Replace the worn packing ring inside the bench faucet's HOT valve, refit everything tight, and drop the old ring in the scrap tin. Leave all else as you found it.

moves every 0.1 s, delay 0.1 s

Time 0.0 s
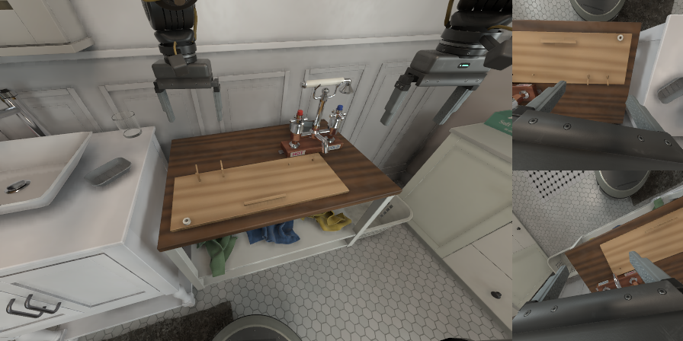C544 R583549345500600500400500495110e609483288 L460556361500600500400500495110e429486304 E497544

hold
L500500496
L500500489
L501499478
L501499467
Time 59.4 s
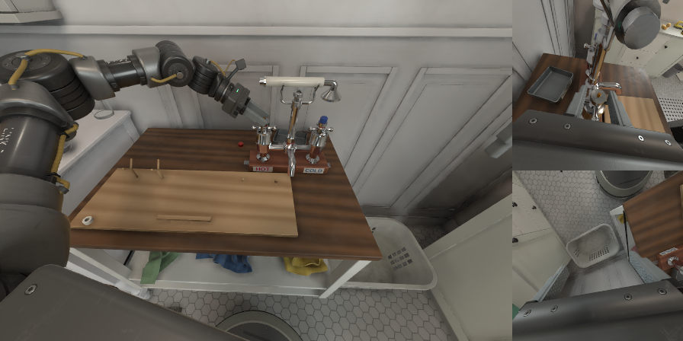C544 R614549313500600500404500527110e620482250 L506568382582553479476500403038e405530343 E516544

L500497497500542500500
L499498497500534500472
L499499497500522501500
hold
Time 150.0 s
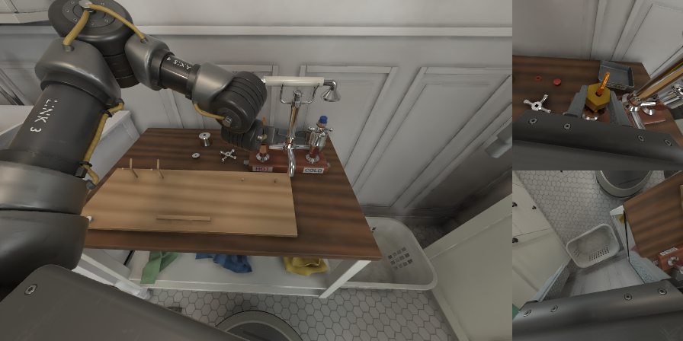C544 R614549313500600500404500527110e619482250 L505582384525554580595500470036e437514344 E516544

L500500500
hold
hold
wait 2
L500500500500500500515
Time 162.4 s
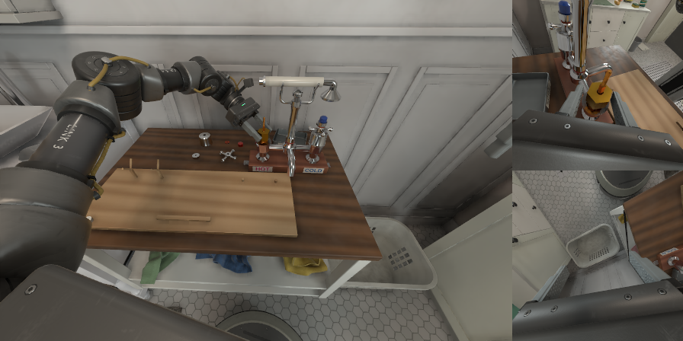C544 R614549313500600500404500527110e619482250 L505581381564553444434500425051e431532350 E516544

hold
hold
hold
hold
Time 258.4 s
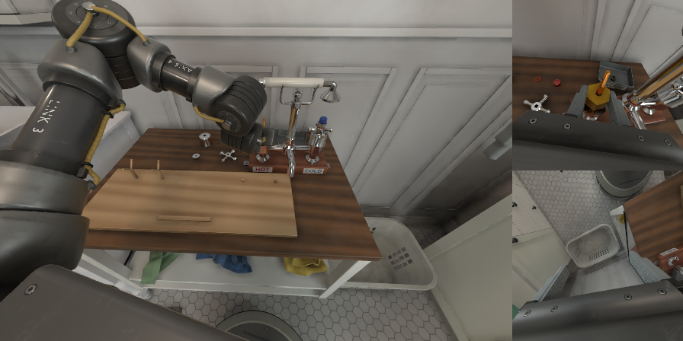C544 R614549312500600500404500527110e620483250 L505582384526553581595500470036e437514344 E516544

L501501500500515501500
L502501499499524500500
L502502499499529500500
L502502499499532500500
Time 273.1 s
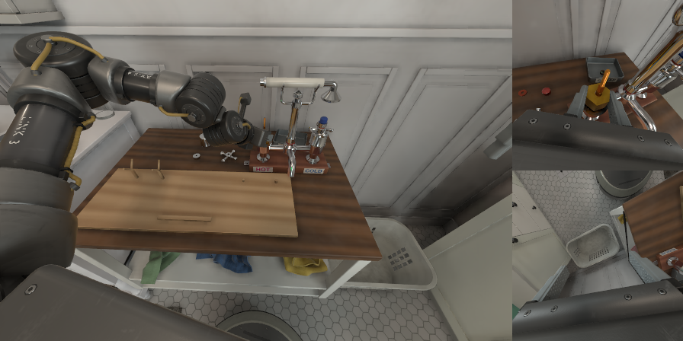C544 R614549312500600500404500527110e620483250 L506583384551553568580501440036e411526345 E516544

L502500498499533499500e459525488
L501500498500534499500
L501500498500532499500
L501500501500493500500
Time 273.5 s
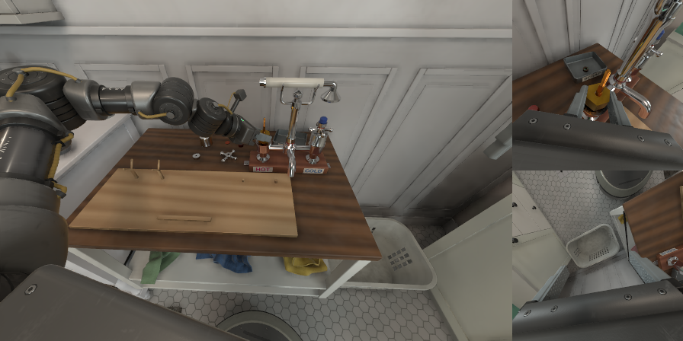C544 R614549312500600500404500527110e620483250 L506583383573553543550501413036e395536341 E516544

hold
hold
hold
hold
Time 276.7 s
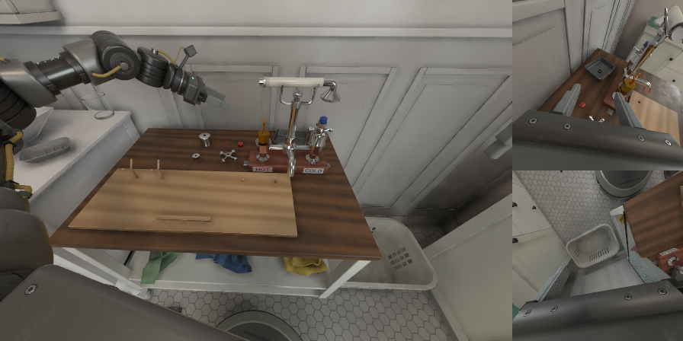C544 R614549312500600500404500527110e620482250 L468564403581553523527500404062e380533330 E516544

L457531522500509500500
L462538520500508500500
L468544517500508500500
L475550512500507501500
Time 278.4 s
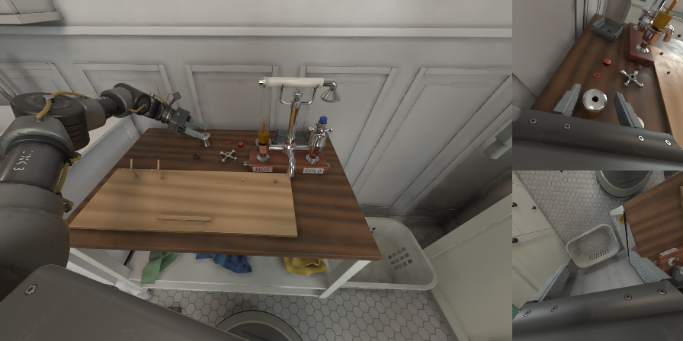C544 R614549312500600500404500527110e620482250 L446602415584553503504500400062e393550341 E516544

L500515500
L500508500
hold
hold
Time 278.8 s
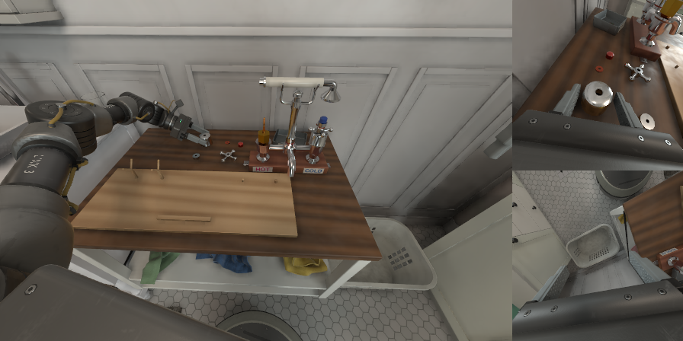C544 R614549312500600500404500527110e620482250 L446608415585553503504500400062e393552342 E516544

L500499500500500500473
hold
hold
hold
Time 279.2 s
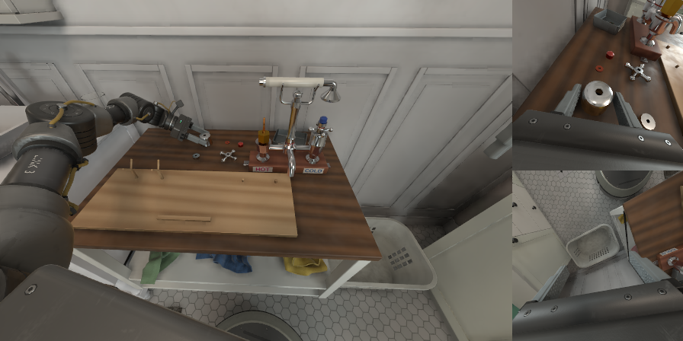C544 R614549312500600500404500527110e620482250 L446608415585553503504500400050e393552342 E516544

hold
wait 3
L500494500
L500485500
L501470499
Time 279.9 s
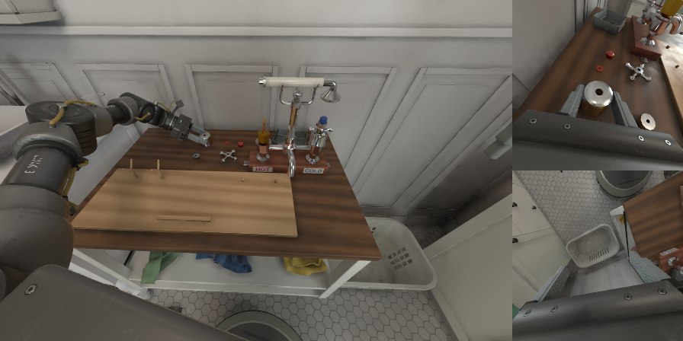C544 R614549312500600500404500527110e620482250 L446607415585553503504500400050e393552342 E516544

L503458497500499500500
L507448495
L512443493500499499500
L518444490500499499500
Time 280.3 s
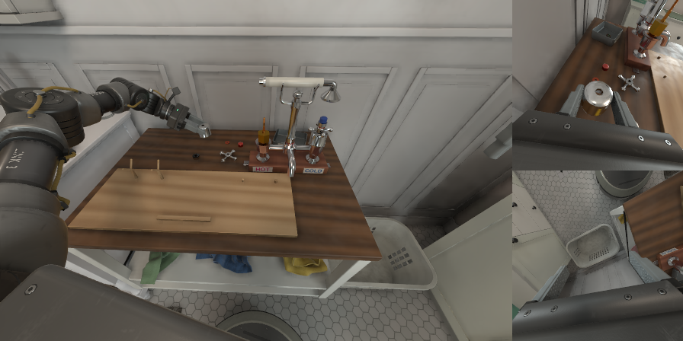C544 R614549312500600500404500527110e620482250 L448590414584553504505500400050e390540339 E516544

L523446487500498500500
L530451484
L535456481500499500500
L540463478500499500500
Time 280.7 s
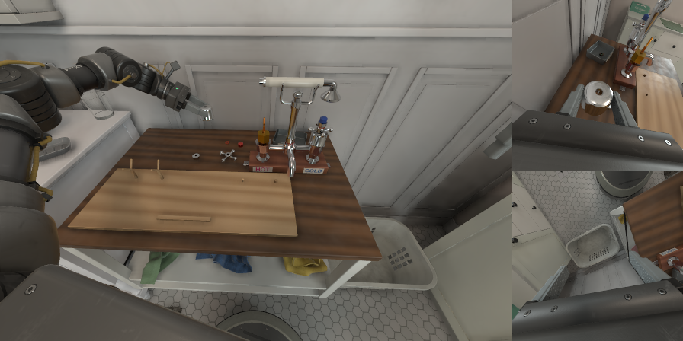C544 R614549312500600500404500527110e620482250 L456573410584553506507500400050e387532335 E516544

L544468476500498499500
L547474474500498499500
L549479473500498499500
L550484472
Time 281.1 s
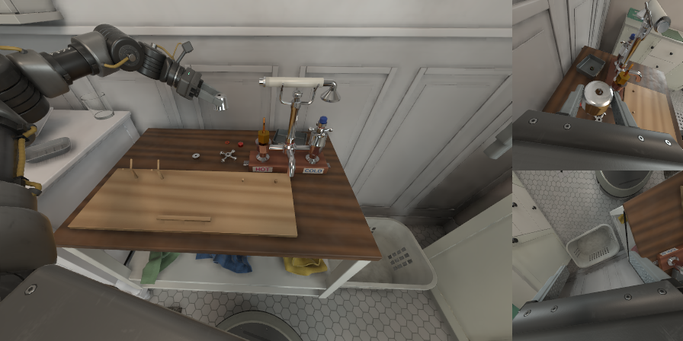C544 R614549312500600500404500527110e620482250 L475559400584553508510500400050e386528334 E516544

L551489471500499500500
L551493471500499500500
L550496472500499500500
L543502476e516496508
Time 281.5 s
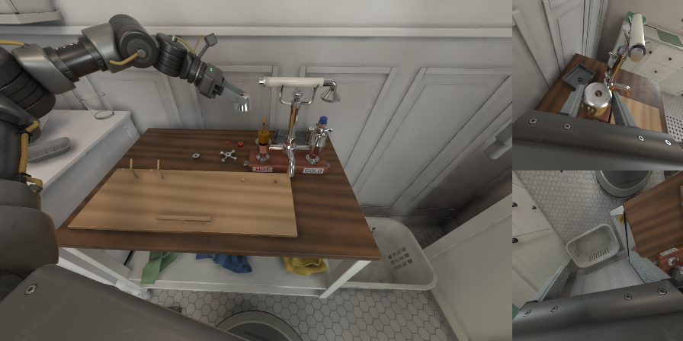C544 R614549312500600500404500527110e620482250 L494555389584553510512500401050e391527336 E516544

L534510481500499499500
L520522488
L508531495
L500529499500500500500
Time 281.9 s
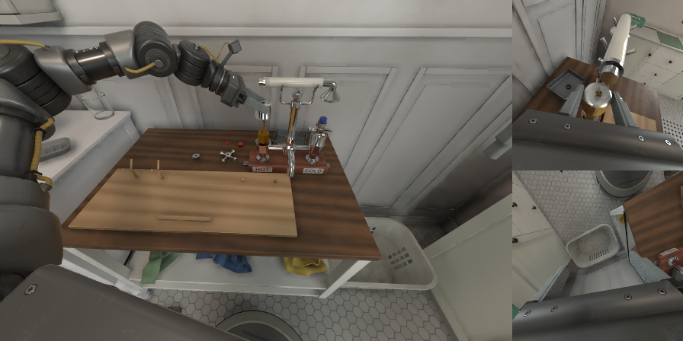C544 R614549312500600500404500527110e620483250 L506560382584553511513500401050e394529339 E516544

L499522500
L500511499
hold
L500500500
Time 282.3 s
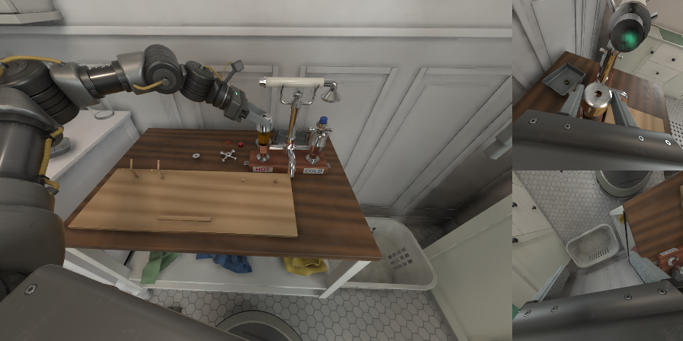C544 R614549312500600500404500527110e620483250 L506568382584553511513500401050e394532339 E516544

hold
hold
hold
L500501500
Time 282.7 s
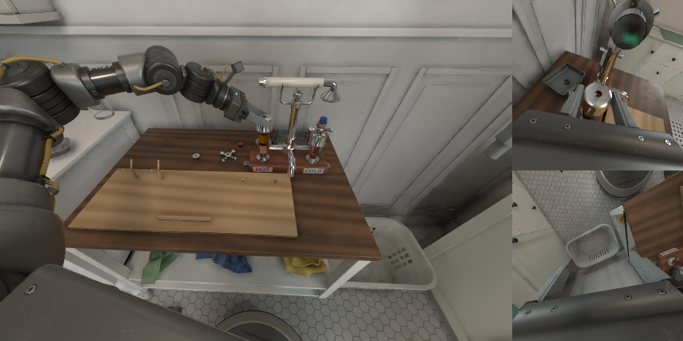C544 R614549312500600500404500527110e620483250 L506568382584553511513500401050e394532339 E516544

L500502500
L500504501
L499505500
L500505500
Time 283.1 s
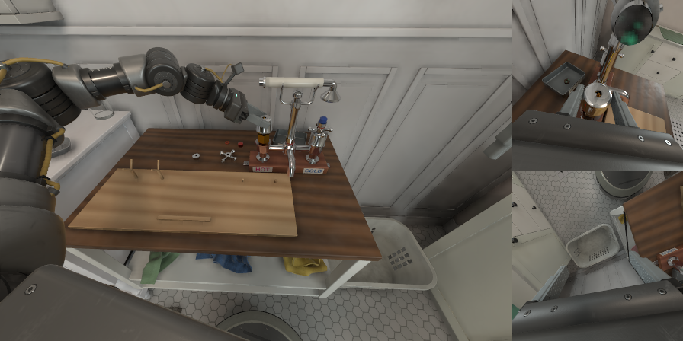C544 R614549312500600500404500527110e620483250 L506569383584553511513500401050e394533340 E516544

L500505500
L500505500
L500506500
L499506499
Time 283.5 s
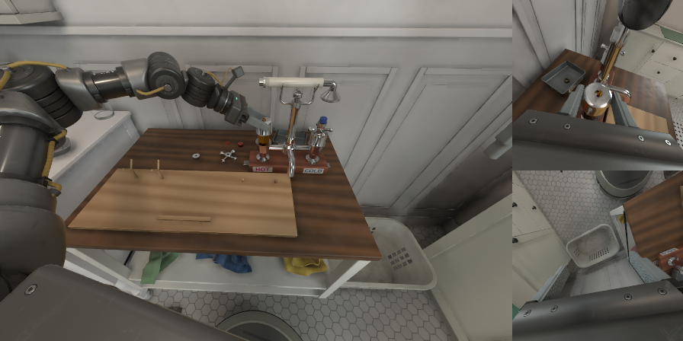C544 R614549312500600500404500527110e620483250 L506572383584553511513500401050e394534340 E516544

L499506499
L499508499
L500507500
L500505500
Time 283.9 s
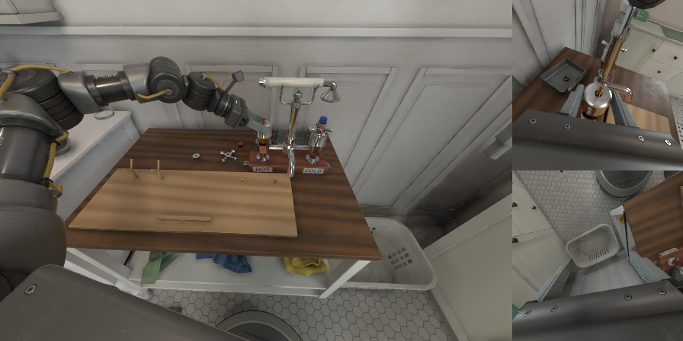C544 R614549312500600500404500527110e620483250 L506574383584553511513500401050e394535340 E516544

L500505500
L500505500
L500505500
L500505500
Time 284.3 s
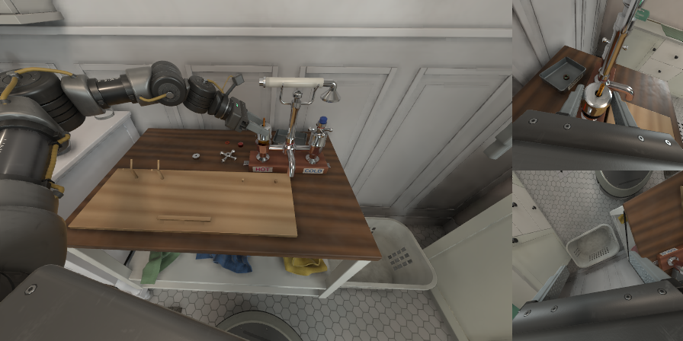C544 R614549312500600500404500527110e620483250 L506576383584553511513500401050e394537340 E516544

L500505500
L500505500
L500505500
L500505499
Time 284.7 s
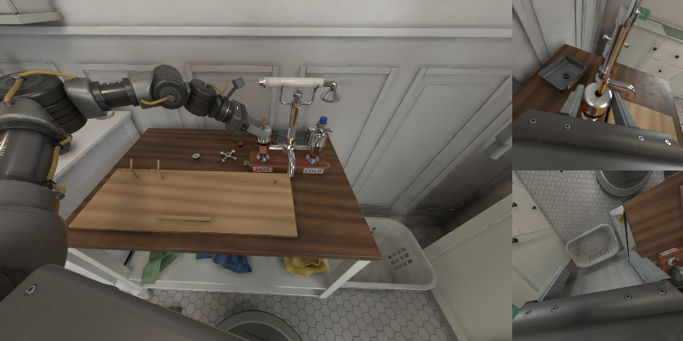C544 R614549312500600500404500527110e620483250 L506578383584553511513500401050e394538341 E516544

L500506499
L500506499
L500505500
hold
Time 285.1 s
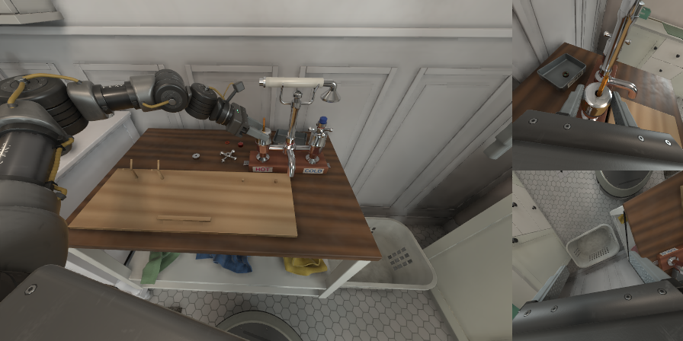C544 R614549312500600500404500527110e620483250 L506580383584553511513500401050e394539341 E516544

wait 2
L499501500
L500500500499500500513
hold
L500500500
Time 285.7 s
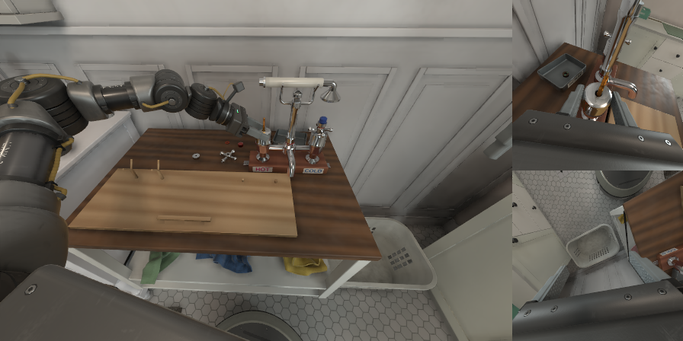C544 R614549312500600500404500527110e620483250 L506580383584553511513500401050e394539341 E516544

hold
L500499500
L500493500
L500486500
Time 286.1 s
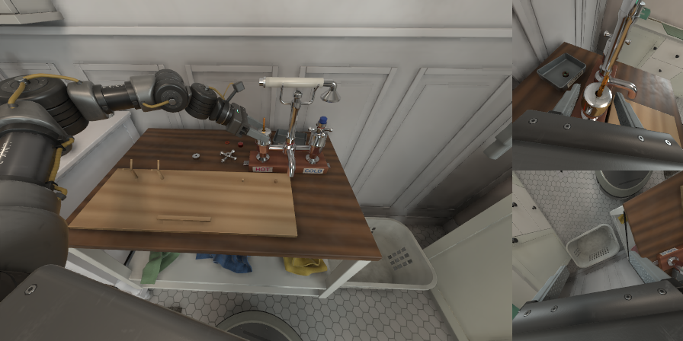C544 R614549312500600500404500527110e620483250 L506580383584553511513500401063e394539341 E516544

L500472500e501482497
L500461500
L499456500
L495461501500499500473
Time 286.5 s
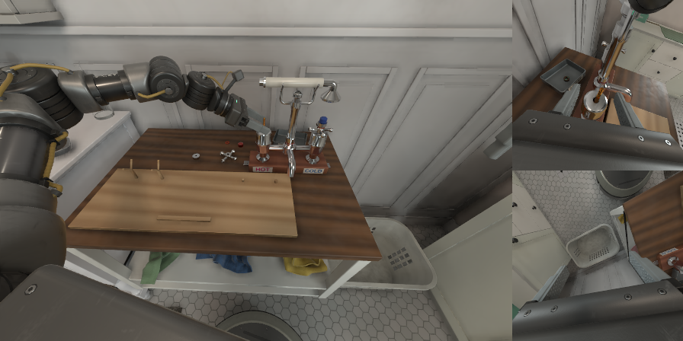C544 R614549312500600500404500527110e620482250 L506571383584553511513500401063e394534340 E516544

L483473505
L469486509500498500500
L456500512
L449511513500498500500
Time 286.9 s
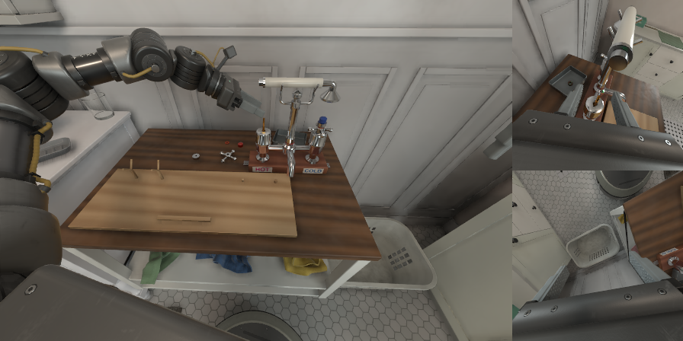C544 R614549312500600500404500527110e620483250 L500560384584553512514500401046e391529337 E516544

L450525513500498500500
L457536512
L466546509500498501500e481519490
L474551508500497501500
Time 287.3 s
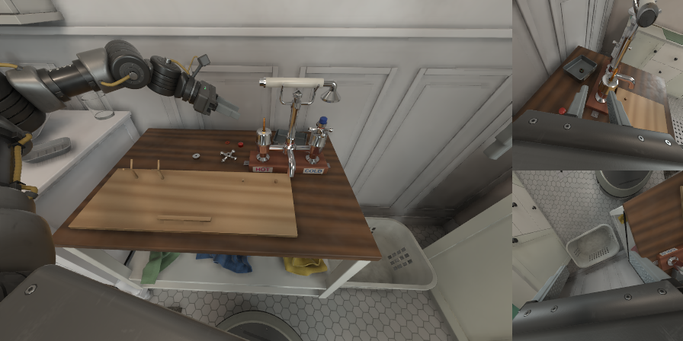C544 R614549312500600500404500527110e620483250 L480570390584553514517500401036e379537330 E516544

L481555505500497500500
L486556503500498500500
L492554502500498500500
L495548502
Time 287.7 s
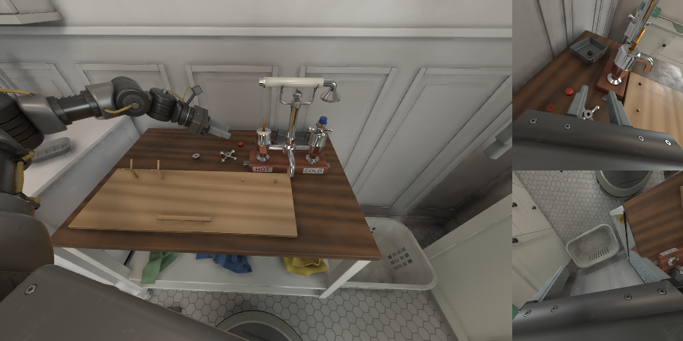C544 R614549312500600500404500527110e620483250 L474588391583553516520500402036e376544329 E516544

L498536501
L499523500500499500500
L500511499
hold
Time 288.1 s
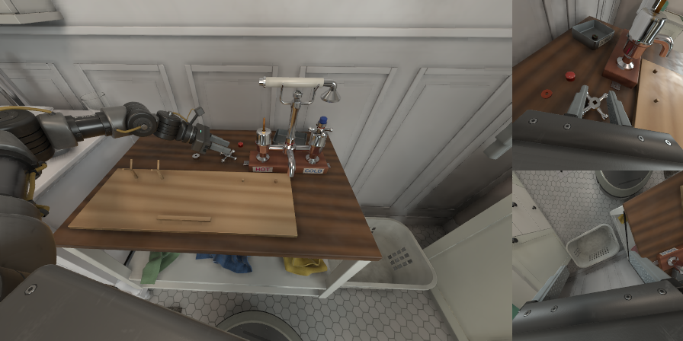C544 R614549312500600500404500527110e620482250 L472603392583553518521500402036e376551330 E516544

hold
hold
L501504500
L501509500501500500500
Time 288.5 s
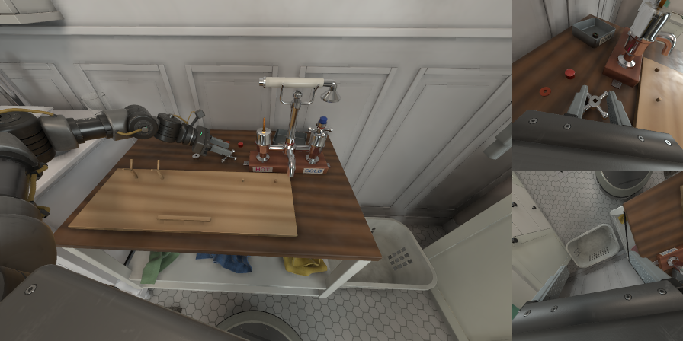C544 R614549312500600500404500527110e620482250 L472604392583553518522500402036e376551330 E516544

L501513500
L500513500
L500508500
hold
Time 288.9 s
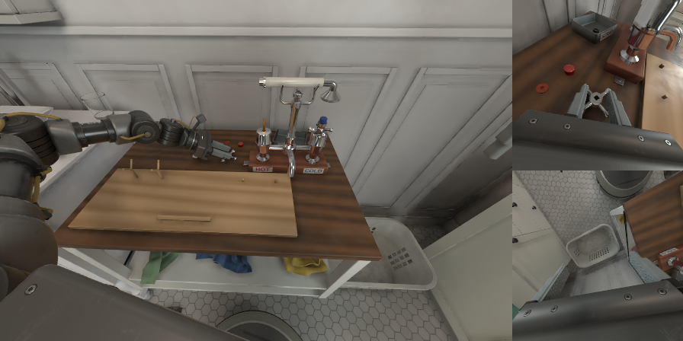C544 R614549312500600500404500527110e620482250 L473609392583553518522500402036e376553330 E516544

hold
L500500500500500500478
hold
hold
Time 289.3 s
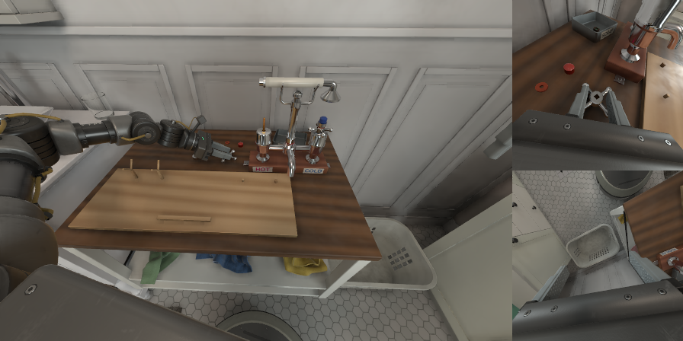C544 R614549312500600500404500527110e620482250 L473609392583553518522500402029e376554330 E516544

hold
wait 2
L500494500
L500486501500499500500e498491499
L501473501500496500500e495486496
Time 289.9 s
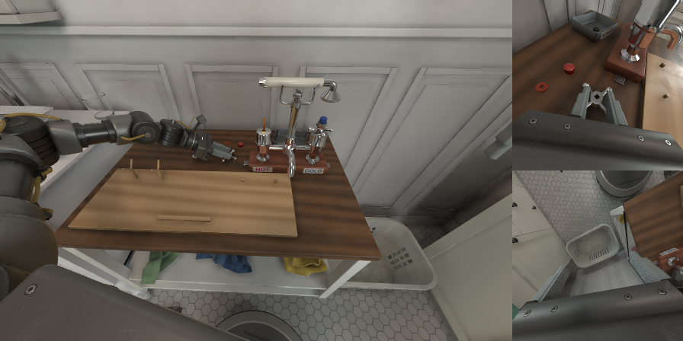C544 R614549312500600500404500527110e620482250 L473608392583553519522500402029e376553330 E516544

L502462500500494500500e493482494
L503452500500492500500
L505445500500490500500
L508444499500489500500
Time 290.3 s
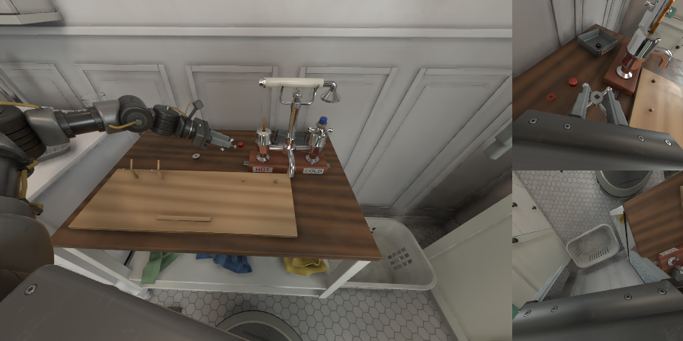C544 R614549312500600500404500527110e620483250 L474591392580553527532500405029e374545328 E516544

L512443498500488500500
L516446497500487500500
L521449495500487500500e512471504
L529454492500488500500e519468508
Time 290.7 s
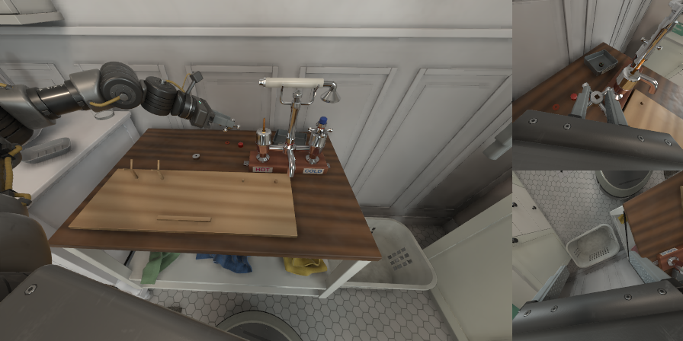C544 R614549312500600500404500527110e620483250 L478573391575553539545500411029e375539327 E516544

L535460490500489500500e526467511
L542470488500490500500e534469515
L546479486500490500500
L546491486500491500500
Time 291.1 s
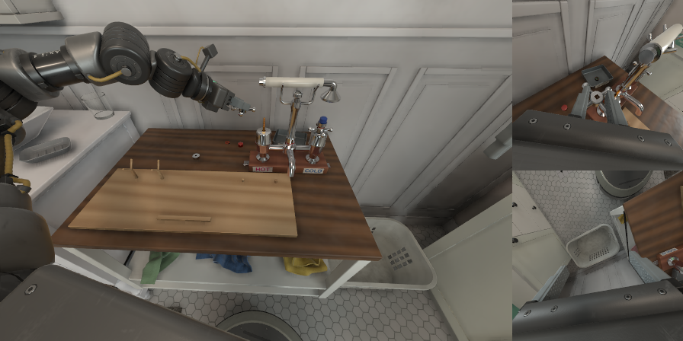C544 R614549312500600500404500527110e620482250 L494557387568553550559500419029e388524333 E516544

L540501488501492500500
L526508492501494500500
L512511496500496500500
L503508498
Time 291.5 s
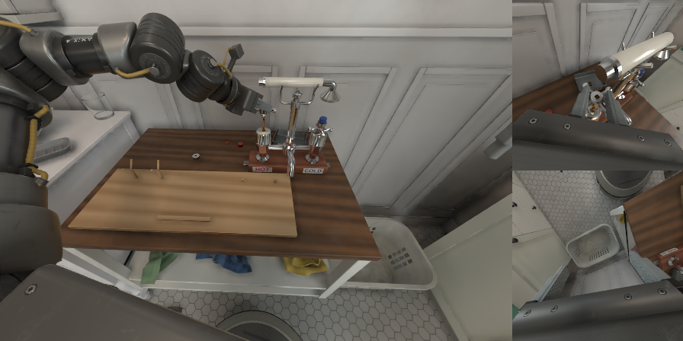C544 R614549312500600500404500527110e619482250 L505559384564553556566501425029e398519337 E516544

hold
hold
hold
L500500500
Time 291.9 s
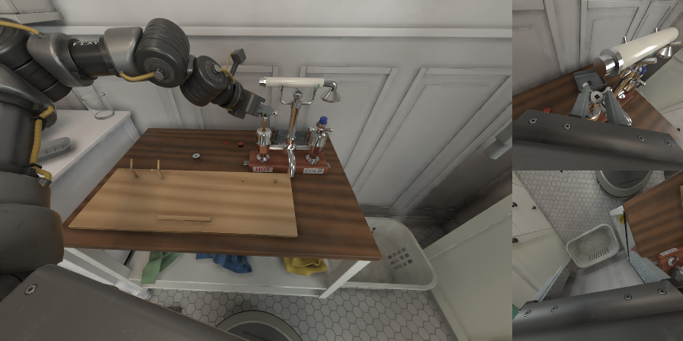C544 R614549312500600500404500527110e620482250 L506560383563553556566500425029e400520338 E516544

L499501500
L499502501500500499500
L499503500
L500504500
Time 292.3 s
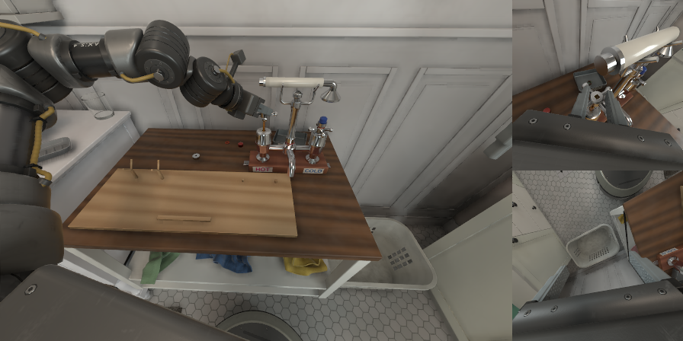C544 R614549312500600500404500527110e620482250 L506561384563553556566500425029e400520338 E516544

L500505500
L500506500
L500506499
L500506499
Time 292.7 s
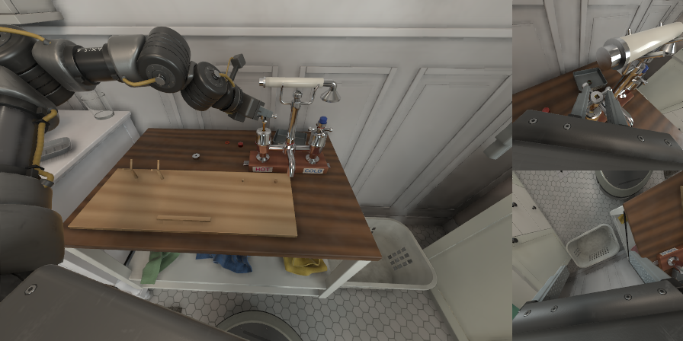C544 R614549312500600500404500527110e620482250 L506563384564553556566500425029e400522339 E516544

L500505500
L500505500
L500505500
L500506499
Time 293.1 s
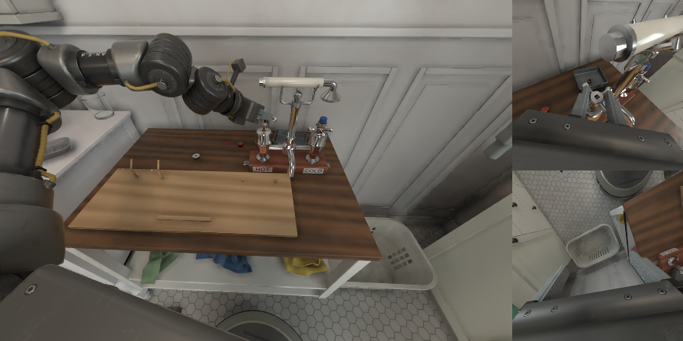C544 R614549312500600500404500527110e620482250 L506565384564553556566500425029e400524340 E516544

L499506499
L499506500
L500505500e501499500
L500505500
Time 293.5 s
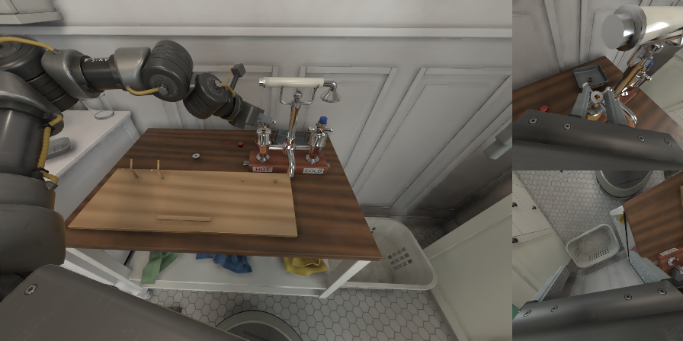C544 R614549312500600500404500527110e620483250 L506568384564553556566500425029e399525340 E516544

L500505499
L500506500
L500505500
L500505500
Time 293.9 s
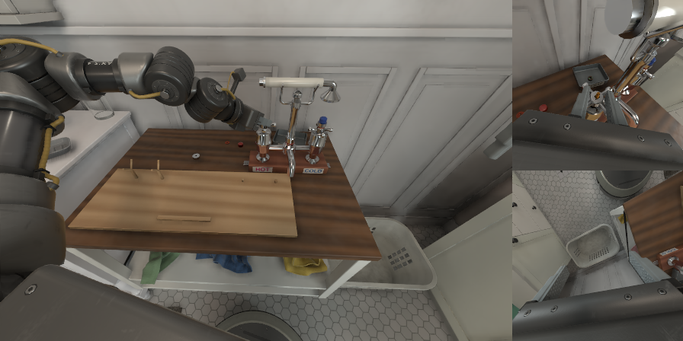C544 R614549312500600500404500527110e620483250 L506570384564553556566500425029e399525340 E516544

L500505500
L500506500
L500506500
L500505500
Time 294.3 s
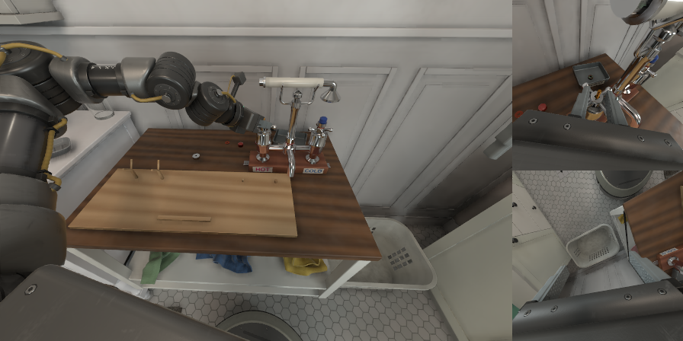C544 R614549312500600500404500527110e620483250 L506572384564553556566500425029e399527341 E516544

L500503500
hold
hold
L500500500
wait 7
L500500500500500500510
L500500500500500500508
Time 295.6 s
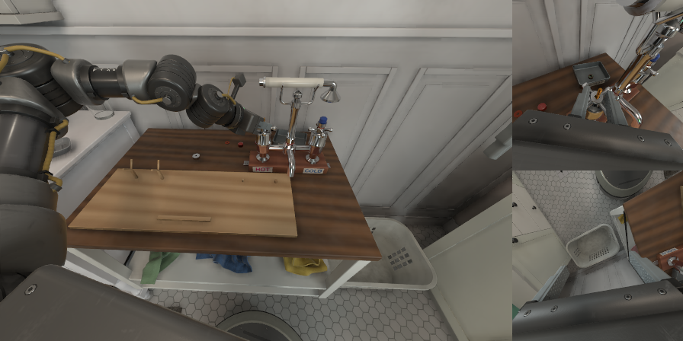C544 R614549312500600500404500527110e620483250 L506573384564553556566500425029e399528341 E516544

hold
hold
hold
L500496500
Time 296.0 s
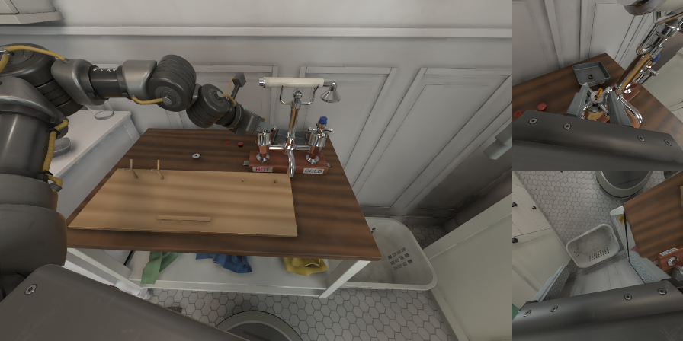C544 R614549312500600500404500527110e620483250 L506573384564553556566500425037e399528341 E516544

L500492500
L500482500
L500471499500500500492
L495469503500502500500
